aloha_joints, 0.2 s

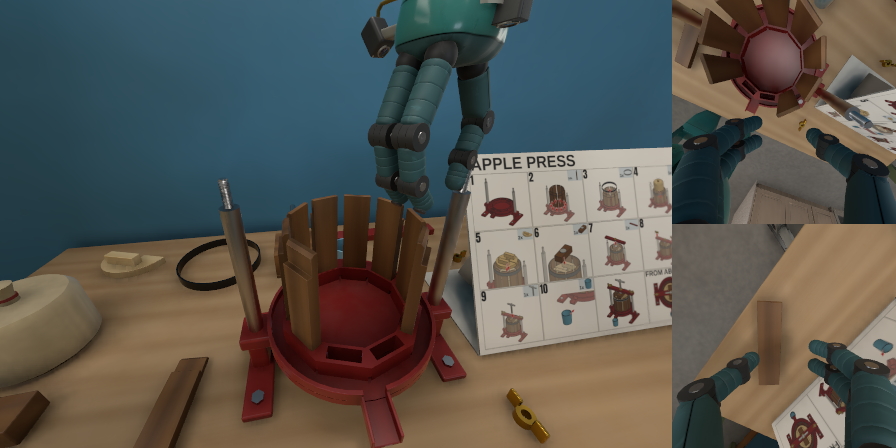R joints 77 96 -108 102 -77 43 140, 349 -483 86, 4 10 -99, 61 78 10, 53, tips 0 -36 146, 12 35 147, -12 34 147. L joints 93 19 -61 86 -93 99 30, 402 -87 278, -4 -5 -100, 59 -81 2, 48, tips 0 33 145, 12 -32 147, -12 -32 146. Torso joints 482. Base. Head 0 28. Camera 199 0 345, 88 0 -47, 0 -100 0
[1.629, 0.335, -1.059, 1.500, -1.618, 1.727, 0.532, 0.38, 0.000, 0.033, 0.145, 0.012, -0.032, 0.147, -0.012, -0.032, 0.146, 1.345, 1.680, -1.877, 1.777, -1.338, 0.755, 2.452, 0.42, 0.000, -0.036, 0.146, 0.012, 0.035, 0.147, -0.012, 0.034, 0.147, 0.482, 0.000, 0.000, 0.000, 0.000, 0.490]

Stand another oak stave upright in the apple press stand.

[1.631, 0.336, -1.058, 1.501, -1.618, 1.728, 0.533, 0.38, 0.000, 0.033, 0.145, 0.012, -0.032, 0.147, -0.012, -0.032, 0.146, 1.418, 1.658, -1.966, 1.774, -1.442, 0.787, 2.634, 0.43, 0.000, -0.036, 0.146, 0.012, 0.035, 0.147, -0.012, 0.034, 0.147, 0.481, 0.000, 0.000, 0.000, 0.000, 0.490]
